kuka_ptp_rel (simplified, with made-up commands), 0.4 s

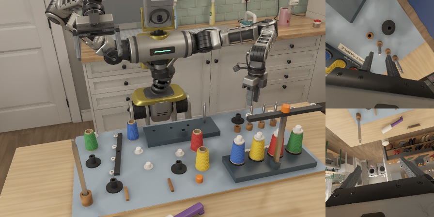R joints -16 137 44 91 112 -65 35, 516 -278 1358, 72 0 -69, 0 100 0, 110. L joints 123 68 -121 112 -79 86 -110, 395 323 1038, 0 0 -100, -50 87 0, 36. Torso joints 450. Base. Camera 1401 -265 1652, -85 17 -50, 22 98 -4

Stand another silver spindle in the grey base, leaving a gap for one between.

R: PTP_REL {A1 0.04, A2 -0.04, A3 -0.01, A4 0.05, A5 -0.01, A6 -0.01, A7 0.01}
L: PTP_REL {A1 -7.07, A2 -0.24, A3 -2.03, A4 0.20, A5 -5.30, A6 -7.37, A7 0.81}
